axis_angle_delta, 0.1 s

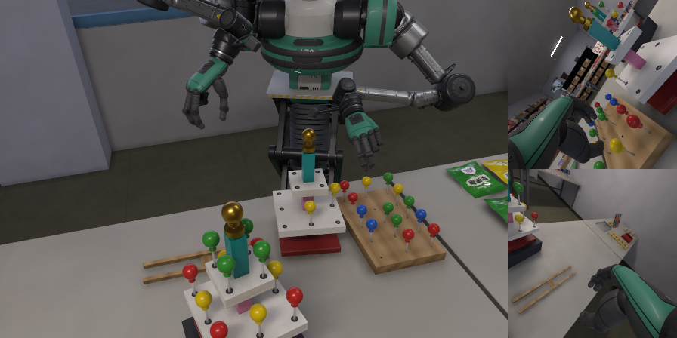R 506 -189 323, 6 6 -100, 70 -71 0, 45, tips 15 17 125, 23 77 125, 7 77 125, -10 41 66, -22 39 59. L 382 186 146, 32 37 -87, -91 -12 -39, 40, tips 15 -19 124, 24 -75 125, 7 -74 125, -10 -40 66, -21 -39 60. Base. Camera 1322 111 754, -80 -20 -56, -21 98 -6

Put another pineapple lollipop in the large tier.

right position: 0.0 0.0 0.0; gripper: 4.5; thumb: 0.0 0.0 0.0; index: 0.0 0.0 0.0; middle: 0.0 0.0 0.0; ring: 0.0 0.0 0.0; little: 0.0 0.0 0.0
left position: -0.7 0.5 -2.0; rotation: 0.99 0.12 0.11 2.5; gripper: 4.0; thumb: 0.0 0.0 0.0; index: 0.0 -0.1 0.0; middle: 0.0 0.0 0.0; ring: 0.0 0.0 -0.1; little: 0.0 0.0 0.0
base: 0.0 0.0 0.0
